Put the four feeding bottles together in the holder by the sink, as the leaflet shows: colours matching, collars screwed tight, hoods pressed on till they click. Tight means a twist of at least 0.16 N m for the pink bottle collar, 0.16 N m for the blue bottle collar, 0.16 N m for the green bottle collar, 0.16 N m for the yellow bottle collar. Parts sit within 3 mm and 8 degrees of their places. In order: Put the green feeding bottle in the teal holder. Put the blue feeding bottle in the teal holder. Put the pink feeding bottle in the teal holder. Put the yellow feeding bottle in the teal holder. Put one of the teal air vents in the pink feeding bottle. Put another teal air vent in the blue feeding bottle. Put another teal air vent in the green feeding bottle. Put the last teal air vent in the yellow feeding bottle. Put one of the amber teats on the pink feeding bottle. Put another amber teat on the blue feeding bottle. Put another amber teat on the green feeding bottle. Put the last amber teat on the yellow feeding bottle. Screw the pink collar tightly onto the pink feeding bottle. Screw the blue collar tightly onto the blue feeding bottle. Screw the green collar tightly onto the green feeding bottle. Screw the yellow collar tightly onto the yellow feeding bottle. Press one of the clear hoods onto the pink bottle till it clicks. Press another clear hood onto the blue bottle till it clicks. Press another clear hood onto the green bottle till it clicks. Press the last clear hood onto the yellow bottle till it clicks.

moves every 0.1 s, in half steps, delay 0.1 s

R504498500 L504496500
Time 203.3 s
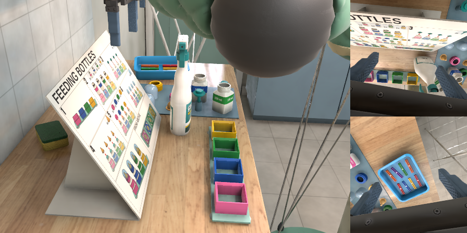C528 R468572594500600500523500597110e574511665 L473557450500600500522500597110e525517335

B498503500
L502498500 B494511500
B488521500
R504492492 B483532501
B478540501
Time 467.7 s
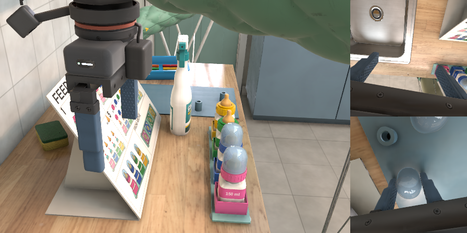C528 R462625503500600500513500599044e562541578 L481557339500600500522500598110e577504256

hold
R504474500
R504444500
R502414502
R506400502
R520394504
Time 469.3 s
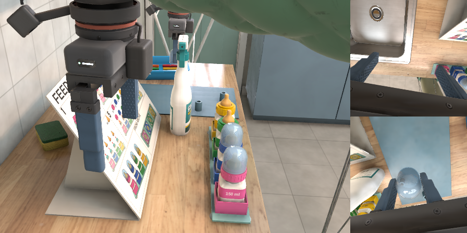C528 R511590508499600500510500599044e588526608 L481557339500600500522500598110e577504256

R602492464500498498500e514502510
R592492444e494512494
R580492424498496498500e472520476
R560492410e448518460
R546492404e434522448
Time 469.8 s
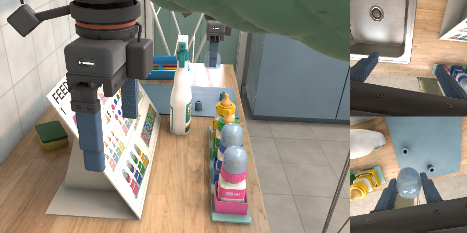C528 R533588491500600500508500600044e586528605 L481557339500600500522500598110e577505256

R536490398500500500500
R526492394
R516490392
R506490394
R496490394
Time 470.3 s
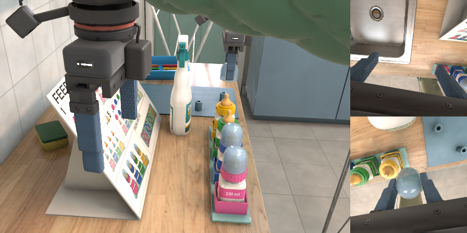C528 R538587463500600500508500600044e565535585 L481557339500600500522500598110e577505256

R490492392
R486498396
R486506404
R490520426
R496528452
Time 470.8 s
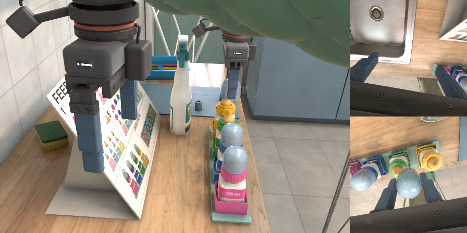C528 R534588436500600501508499600044e549539561 L481557339500600500522500598110e577505256

R500518480
R502504494
hold
hold
R500508502
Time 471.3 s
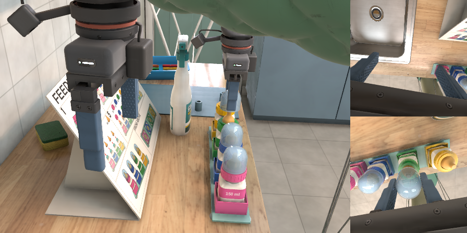C528 R534591433500600500508500600044e548541558 L481557339500600500522500598110e577505256

R500520502
R500528502
R502530502
R502524502500498502500
R502518502
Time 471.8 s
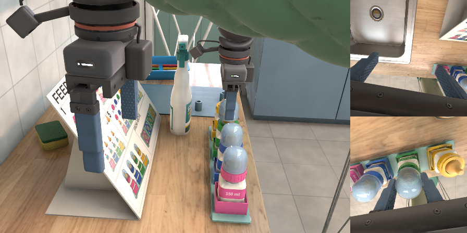C528 R533599433500600500507500600046e549544558 L481557339500600500522500598110e577505256

R502512502
R504512502
R502514502
R502522502
R502528502
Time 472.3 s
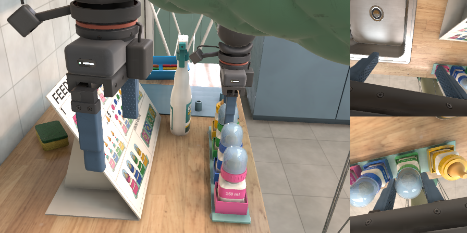C528 R533601433500600500507500600047e549545558 L482557339500600500522500598110e577505256

R502526502
R502526502
R502524502
R502510502
R502498502500500498517
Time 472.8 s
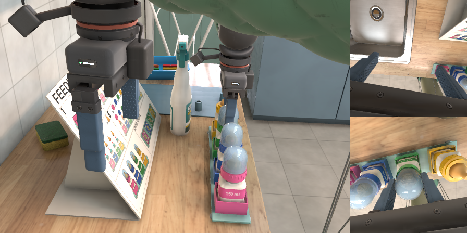C528 R534601433499600500507500600047e550545558 L481557339500600500522500598110e576505256

R502494502
hold
hold
hold
hold
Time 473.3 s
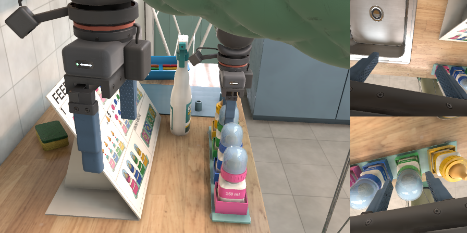C528 R534601433500600500507500600064e549545558 L481557339500600500522500598110e577505256

hold
hold
hold
hold
R504470502
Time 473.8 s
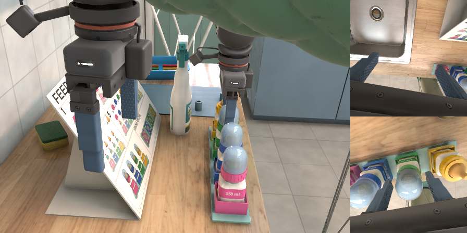C528 R533601433500600500507500600064e549545558 L481557339500600500522500598110e577505256

R504442506
R504424524
R504422546500502500500
R504440578500504500500
R504470600500506500500
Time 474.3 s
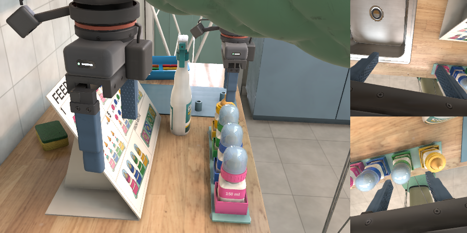C528 R534584442500600500508500600064e551535567 L481557339500600500522500598110e577505256

R504490614500506500500
R504502612500506500500
R504508608500508500500
R502510606500508500500
R500510606500508500500
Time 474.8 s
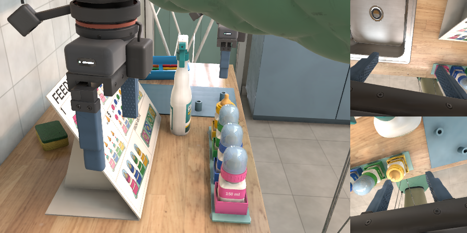C528 R534585472500600499515501599064e571531593 L481557339500600500522500598110e577505256

R498512610502510500500
R492514612502510500500
R480518606500510500500
R456524586500510500500
R432528560500510500500
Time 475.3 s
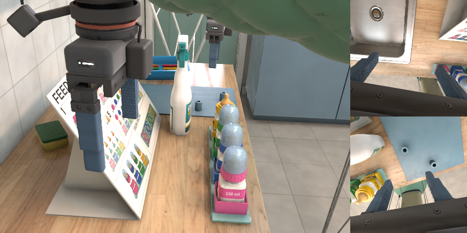C528 R528590499500600500524500597064e591528609 L482557339500600500522500598110e577505256

R408526540500510500500
R398520526500510500500
R396514520502510502500
R396510520502510502500
R398506522500508502500
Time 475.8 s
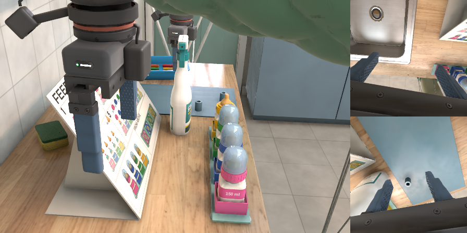C528 R501596507501600500533500594064e583530603 L481557339500600500522500598110e577505256

R396504522500508502500
R396504522500508502500
R392506522500506502500
R394506520500506502500
R396506518
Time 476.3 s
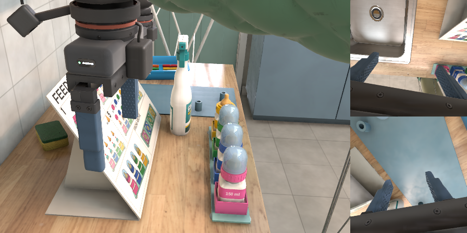C528 R472598513501600500539500592064e571531593 L481557339500600500522500598110e577505256

R394508520500502502500
R398514520
R404526518
R412538516
R442546510
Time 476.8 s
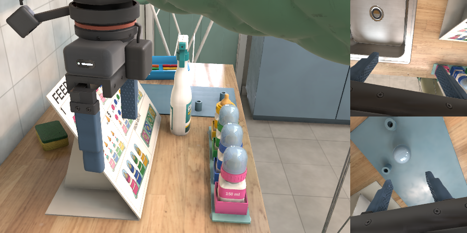C528 R445605518501600499540500592064e557532577 L481557339500600500522500598110e577505255

R470546506
R490530504
hold
hold
hold
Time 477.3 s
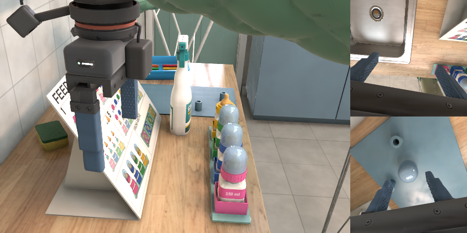C528 R441612519500600500540500592064e555535573 L481557339500600500522500598110e577504255

hold
hold
R502514498
R502532498
R502546500
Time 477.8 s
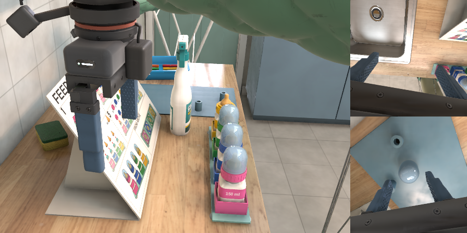C528 R440616518500600500540500592064e554537571 L481557339500600500522500598110e577505255

R502546502
R502540500
R504530500
R502514502
R502502502
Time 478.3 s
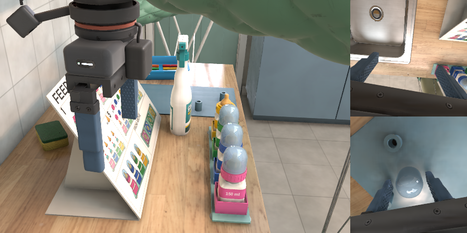C528 R440625518500600500540500592064e554541569 L481557339500600500522500598110e577505255

hold
R504496502500500500473
hold
hold
hold
hold
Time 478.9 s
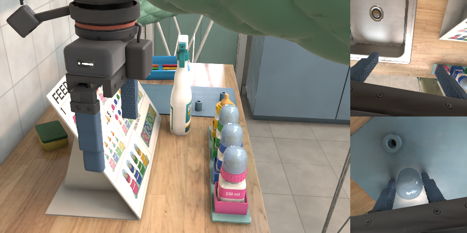C528 R440625518500600500540500592045e554541569 L481557339500600500522500598110e577505255

hold
hold
R502498502500500500492
hold
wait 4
R504470500
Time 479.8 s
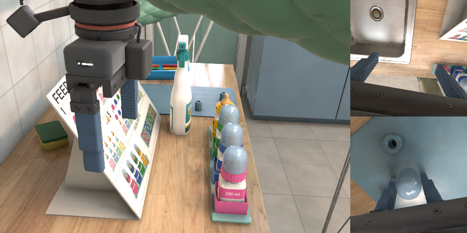C528 R440626518500600500540500592044e554541569 L481557339500600500522500598110e577505255

R504440500
R502412502
R506402500500500500500
R518394498500498500500
R536404496500496500500
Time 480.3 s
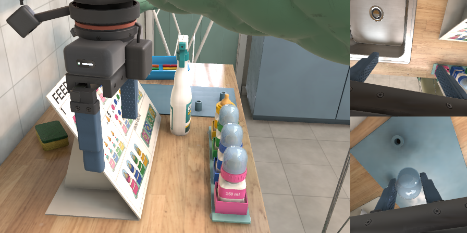C528 R441606518499600500540500592044e555531575 L481557339500600500522500598110e577504255

R564424492500494500500
R590446488498494498500
R604468486498492498500
R610482484500492498500
R610492482500490498500
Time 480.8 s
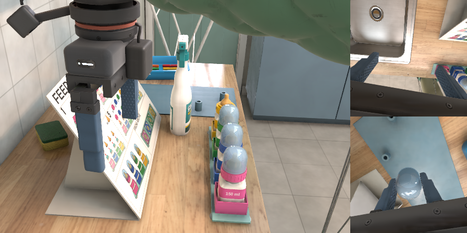C528 R461591515499600500534500594044e567526590 L481557339500600500522500598110e577505255

R610494482498490498500
R610494482498490498500
R610496482500490498500
R612496482500488500500
R614496484500488500500
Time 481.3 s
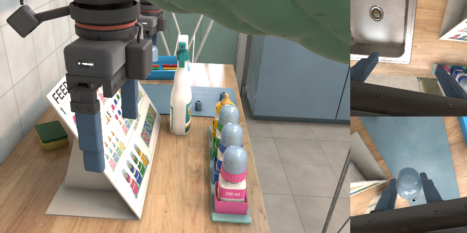C528 R490590510499600500525500597044e580526602 L481557339500600500522500598110e577505256

R610494484498490498500
R612494482500490498500
R610492478500490498500
R606492468500490498500
R592492448500490498500
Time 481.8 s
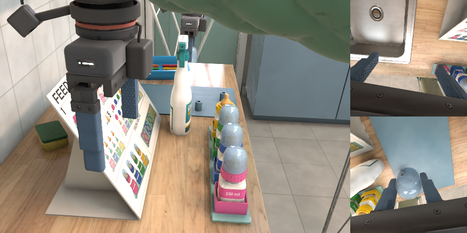C528 R519588504499600500515500599044e591527609 L481557339500600500522500598110e577505256

R576492426500490498500
R556492408498492498500e442514456
R534492398498494500500e428518444
R518494396500496500500
R512496392
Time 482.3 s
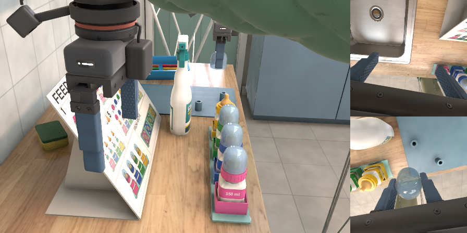C528 R535586479500600500508500600044e576531597 L481557339500600500522500598110e577505256

R508500396
R508506400
R508518426
R506526452
R504518478
